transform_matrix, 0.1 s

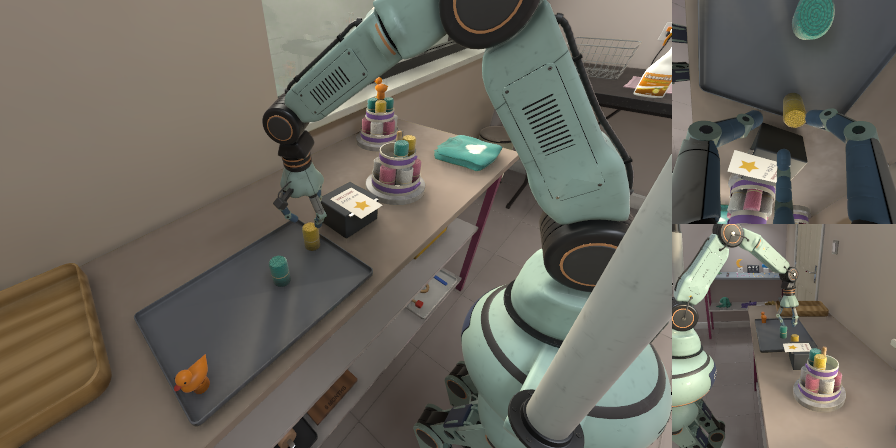R 484 152 142, 5 -11 -99, 99 -15 6, 56, tips 0 -36 146, 31 18 146, -32 18 146. Base. Camera 9 504 595, 56 -52 -64, -71 -71 -5
matrix: 0.154 0.987 0.045 0.484 0.983 -0.148 -0.112 0.152 -0.104 0.062 -0.993 0.142; gripper: 0.056; thumb: 0.000 -0.036 0.146; index: 0.031 0.018 0.146; middle: -0.032 0.018 0.146
base: 0.000 0.000 0.000

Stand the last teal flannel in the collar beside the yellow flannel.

matrix: 0.317 0.947 0.049 0.482 0.944 -0.310 -0.111 0.201 -0.090 0.081 -0.993 0.129; middle: -0.031 0.018 0.146
